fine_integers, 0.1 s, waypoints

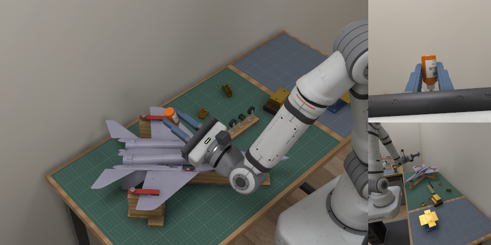R 394 361 280, 94 28 21, 21 -93 29, 24. Camera -315 817 1131, 57 -40 -72, -57 -82 0
39427,36081,27969,18874,5752,24312,2399

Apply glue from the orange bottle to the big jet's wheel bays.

41978,36469,30432,18962,6528,26429,2129
